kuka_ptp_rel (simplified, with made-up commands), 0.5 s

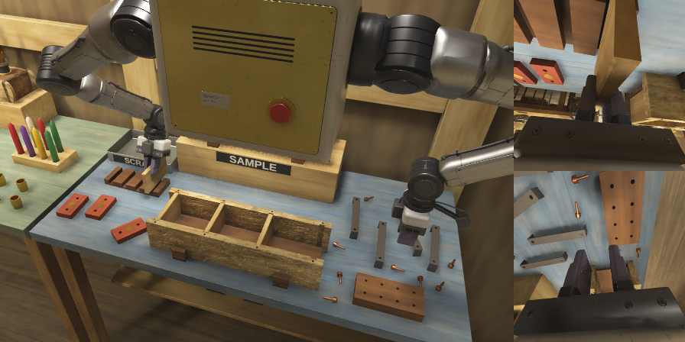R joints 46 78 -122 136 17 -56 -4, 130 -345 188, 1 0 -100, -100 -1 -1, 27. L joints 24 62 -71 91 70 -73 27, 271 433 97, -42 2 -91, -4 -100 0, 12. Torso joints 633. Base. Camera -639 -188 888, 77 22 -60, 30 -95 2

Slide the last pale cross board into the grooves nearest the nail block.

R: PTP_REL {A1 0.04, A2 0.15, A3 -0.01, A4 0.04, A5 0.03, A6 0.03, A7 -0.11}
L: PTP_REL {A1 1.24, A2 3.61, A3 1.69, A4 21.07, A5 -1.02, A6 -8.42, A7 16.27}
L: GRIP(0.3)
